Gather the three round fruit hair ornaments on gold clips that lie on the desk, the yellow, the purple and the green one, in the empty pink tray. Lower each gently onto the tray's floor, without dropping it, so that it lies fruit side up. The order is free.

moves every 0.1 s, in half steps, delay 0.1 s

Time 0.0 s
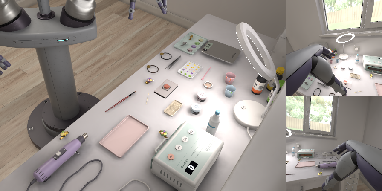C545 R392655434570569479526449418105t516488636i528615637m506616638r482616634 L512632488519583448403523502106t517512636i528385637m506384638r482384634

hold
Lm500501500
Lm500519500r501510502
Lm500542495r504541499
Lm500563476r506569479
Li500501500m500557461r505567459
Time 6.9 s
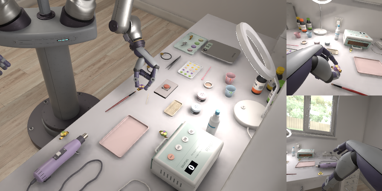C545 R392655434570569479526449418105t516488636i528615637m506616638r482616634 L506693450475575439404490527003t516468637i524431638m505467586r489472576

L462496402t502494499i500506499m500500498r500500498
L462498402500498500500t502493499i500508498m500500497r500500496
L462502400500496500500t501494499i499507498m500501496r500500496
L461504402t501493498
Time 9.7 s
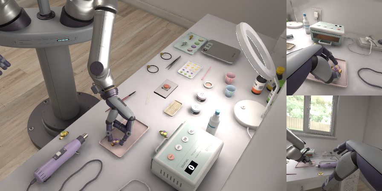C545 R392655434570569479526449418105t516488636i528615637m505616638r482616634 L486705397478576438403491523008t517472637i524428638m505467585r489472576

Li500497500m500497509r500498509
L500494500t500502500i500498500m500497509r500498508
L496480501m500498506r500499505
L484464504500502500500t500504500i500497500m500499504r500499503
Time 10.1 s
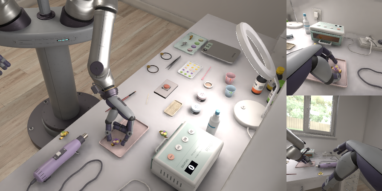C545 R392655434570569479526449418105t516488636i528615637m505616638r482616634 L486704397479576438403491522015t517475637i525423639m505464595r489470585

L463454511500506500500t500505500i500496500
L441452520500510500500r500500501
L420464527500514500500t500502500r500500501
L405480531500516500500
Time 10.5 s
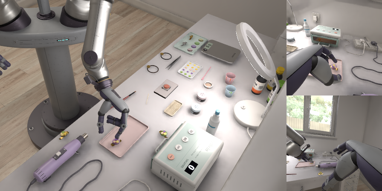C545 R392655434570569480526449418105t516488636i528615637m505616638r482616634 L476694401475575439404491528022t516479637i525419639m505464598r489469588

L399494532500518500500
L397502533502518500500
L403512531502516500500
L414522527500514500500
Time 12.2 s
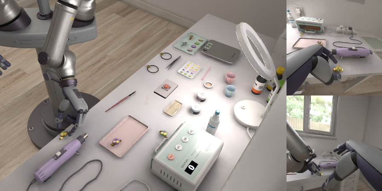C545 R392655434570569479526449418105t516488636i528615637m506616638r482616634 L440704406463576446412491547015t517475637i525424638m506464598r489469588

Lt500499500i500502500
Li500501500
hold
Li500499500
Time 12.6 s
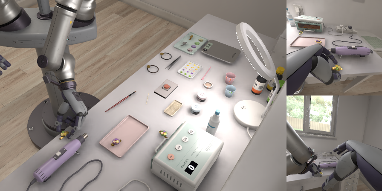C545 R392655434570569479526449418105t516488636i528615637m505616638r482616634 L440706406463576446412491547014t517475637i525424638m505464599r489469588

Lt500496500i500505500
L498500499t500491500
L497500497t500490500i500505500
Lt500496500i500505500
Lt500501499i500503499
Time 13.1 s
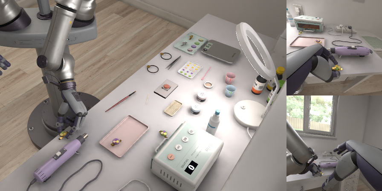C545 R392655434570569479526449418105t516488636i528615637m506616638r482616634 L439706405463576446412491547004t517467637i524429639m505464599r489469588

Lt500497499i499507498m500501498r500501497
Lt501491498i499509497m500502495r500502495
L500496500t501489497i499509497m500502495r500502495
L500484500t501489497i499510497m500502495r500501495
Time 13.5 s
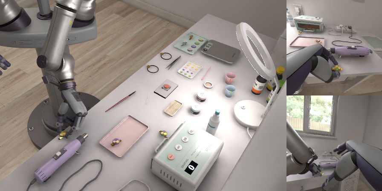C545 R392655434570569479526449418105t516488636i528615637m506616638r482616634 L439705405463576446412491547003t516468637i524431638m506466594r489471584

L506468501499498502500t502490497m500502495r500501495
L516454500499494502500m500502495r500501495
L533446502500492500500t503490498m500502495r500501495
L558448503502486500500m500501495r500501495
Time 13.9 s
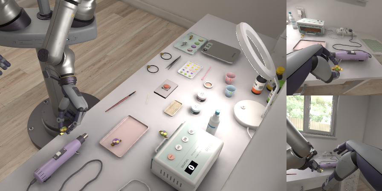C545 R392655434570569480526449418105t516488636i528615637m505616638r482616634 L443696405465575444410491544001t516467636i524431638m505468589r489472578

L579458504500482500500m500501495r500501495
L589472504500480500500m500501495r500500496
L594484505500478500500
L595494502500476500500m500500496r500499497
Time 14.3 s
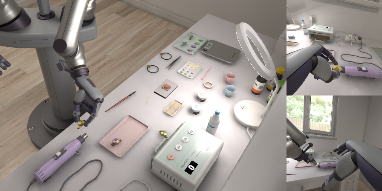C545 R392655434570569479526449418105t516488636i528615637m506616638r482616634 L462689406474575439405491529000t516467637i524431638m506469583r489473572

L595504502500476500500
L595512502500478500500
L593520503500478500500m500499498
L581532503500480500500
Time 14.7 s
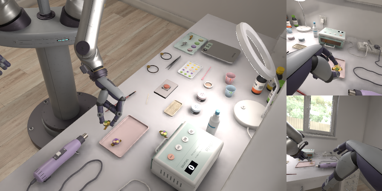C545 R392655434570569479526449418105t516488636i528615637m506616638r482616634 L483692406484575436401490513001t516467637i524431638m506469580r489472570

L562540502500484498500
L537540500500490498500
L514530499
L504516499
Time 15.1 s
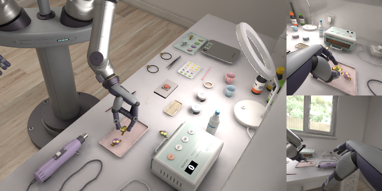C545 R392655434570569479526449418105t516488636i528615637m506616638r482616634 L493700406490575435401491505001t516467637i524431638m506468578r489472570

hold
hold
hold
L500508502
L501518504
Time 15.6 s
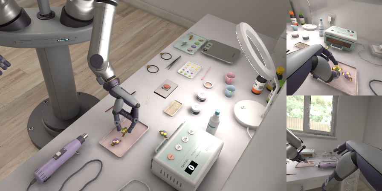C545 R392655434570569479526449418105t516488636i528615637m505616638r482616634 L493701407490575435401491505001t516467637i524431638m505468578r489472570

L501520504
L500514502
L500510500
L500506500t502492498i499508498
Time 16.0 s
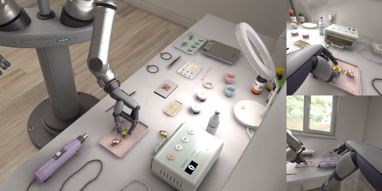C545 R392655434570569479526449418105t516488636i528615637m506616638r482616634 L493704407490575435401491505001t516467637i524431638m505468578r489472570

Lt501497499i500503499
L500502500t500501500i500499500
Lt500501500i500499500
Lt500502500i500498500
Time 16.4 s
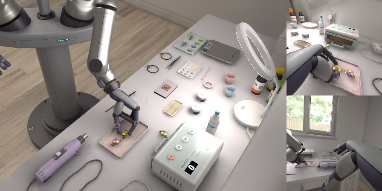C545 R392655434570569479526449418105t516488636i528615637m505616638r482616634 L493705407490575435401491505003t516469637i524429638m506468578r489472570

Lt500502500i500498500
Lt500505500i500495500m500500503r500500503
Lt501504500m500498510r500499510
Lt501503500m500498510r500499512
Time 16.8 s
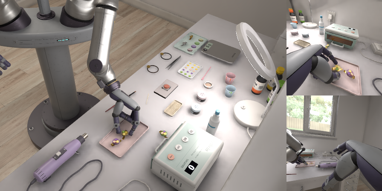C545 R392655434570569479526449418105t516488636i528615637m506616638r482616634 L493705407490575435401491505010t516473637i525425638m505468583r489472574

L500496500t500503500i500498500m500497510r500498510
L502484501500498500500t500502500i500498500m500497509r500498508
L509472504500494502500t500503500i500497500m500498508
L526464506500486502500t500505500i500495500m500499506r500499503
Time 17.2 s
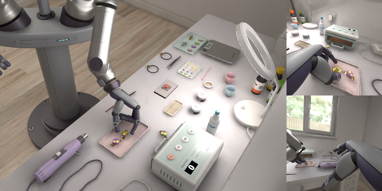C545 R392655434570569479526449418105t516488636i528615637m505616638r482616634 L494701407491575435400491503016t516476637i525422638m505464595r489470586

L545464510500478500500
L559472515500472500500r500500501
L568480517500468500500
L572490516500466500500
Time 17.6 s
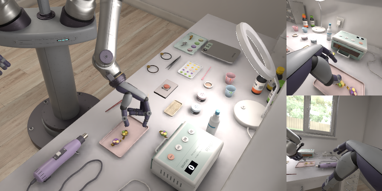C545 R392655434570569479526449418105t516488636i528615637m506616638r482616634 L506695410504575434402490483022t516480637i525418638m505464598r489469588

L572498516500466500500
L568504517500468500500
L561508514500470500500
L545518508502478500500
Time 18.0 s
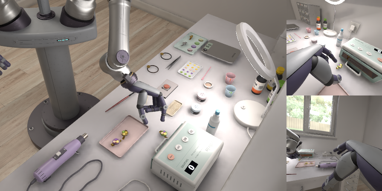C545 R392655434570569479526449418105t516488636i528615637m506616638r482616634 L521696414520575437409490460022t516480637i525418638m506464598r489469588

L529520501502486500500
L514512499
hold
hold
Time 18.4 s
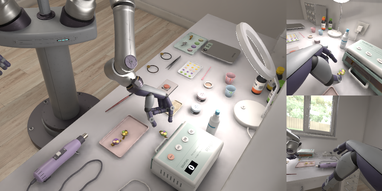C545 R392655434570569479526449418105t516488636i528615637m505616638r482616634 L525698414524576439412491454022t516480637i525418638m505464598r489469588

L500510490
L501522479t501497500i500503500
L505528476t501496500i500504500m500500499
L505524478t501498500i500502500m500499500
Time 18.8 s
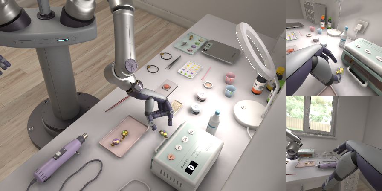C545 R392655434570569479526449418105t516488636i528615637m506616638r482616634 L526702411524576439412491454019t517477637i525421638m505464598r489469588

L505520485t500499500i500502500
L502514491t500495500i499506499m500501499r500500498
L501506496t500501500i500501500m500500501r500500501
Lt500497499i500504499m500501500r500500499
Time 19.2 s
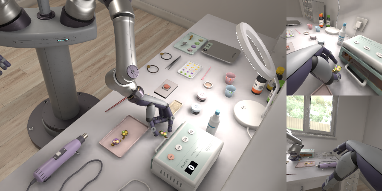C545 R392655434570569479526449418105t516488636i528615637m505616638r482616634 L526705408524576439411491454014t517475637i525425638m506464598r489469587

Lt499500500i500499500m500500501r500500501
Lt500499500
Li500500501
L501502498t500494500i499507500
L503502495t500492500i499507500
Lt500496500i500504499m500500499r500500499
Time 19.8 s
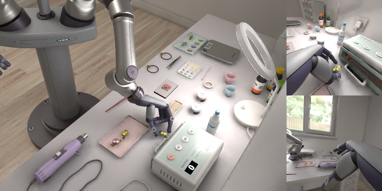C545 R392655434570569479526449418105t516488636i528615637m505616638r482616634 L527706408523576439411491454008t517471636i524429638m505464599r489470588

Lt500502500m500499500r500499500
Lt501498499i500504499m500500499r500500499
Lt501493498i500508498m500502495r500501495
L500498500t501490498i499510498
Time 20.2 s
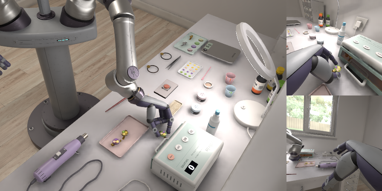C545 R392655434570569479526449418105t516488636i528615637m505616638r482616634 L527706408524576439411491454006t517470636i524431637m506464598r489469587

L498486500500502498500m500502495r500501495
L492474502m500502495r500501495
L477464507500508500500t501490498i499510497m500502495r500501495
L460460514500516500500t502490498m500502495r500501495
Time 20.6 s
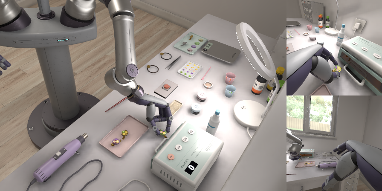C545 R392655433570569479526449418105t516488636i528615637m505616638r482616634 L525702408523575438411491456003t516469636i524433638m505467590r489471580

L437468521500524500500m500501495r500501495
L420482527500530500500m500501495r500501495
L418498528500532500500t501494499i500504499m500501495r500500495
L424510526500530500500i500502500m500501495r500500496
